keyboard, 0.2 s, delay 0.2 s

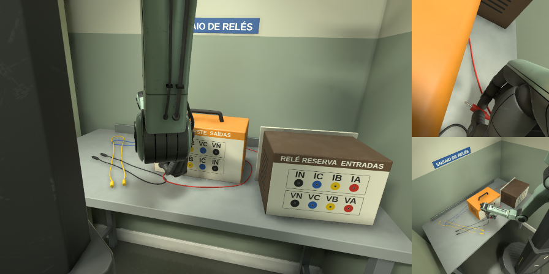R -112 377 727, -21 97 11, 83 24 -50, 0, tips 26 42 128, 25 65 131, 8 54 76, -13 52 67. Base. Camera 1271, 1 31 95, 100 -4 0

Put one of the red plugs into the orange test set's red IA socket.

> d2 w10 i2 q5 l1
